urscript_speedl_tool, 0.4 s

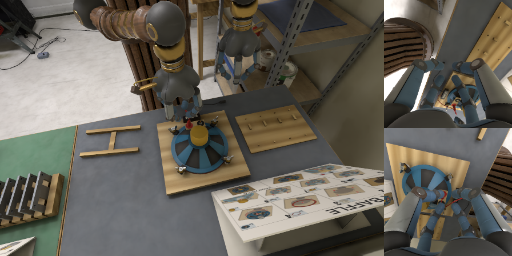R -56 481 391, 2 100 -1, 36 0 93, 33, tips 0 -27 179, 26 0 179, 0 26 179, -26 0 179. L 148 485 561, 5 100 -7, 99 -6 -15, 35, tips 0 28 179, 27 0 179, 0 -27 179, -27 0 179. Base. Camera 621, -3 83 56, 100 4 0

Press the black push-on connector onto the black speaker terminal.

speedl(in_tool([0.247, 0.007, -0.032, -0.05, -0.18, 0.88]), a=5) # right
rq_move(208) # right
set_thumb([0.000, 0.000, 0.000]) # right
set_index([0.000, 0.000, 0.000]) # right
set_middle([0.000, 0.000, 0.000]) # right
set_ring([0.000, 0.000, 0.000]) # right
speedl(in_tool([-0.025, -0.052, 0.063, -0.80, 0.43, 0.68]), a=5) # left
rq_move(209) # left
set_thumb([0.000, 0.000, 0.000]) # left
set_index([0.000, 0.000, 0.000]) # left
set_middle([0.000, 0.000, 0.000]) # left
set_ring([0.000, 0.000, 0.000]) # left
set_base([0.000, 0.000, 0.000])
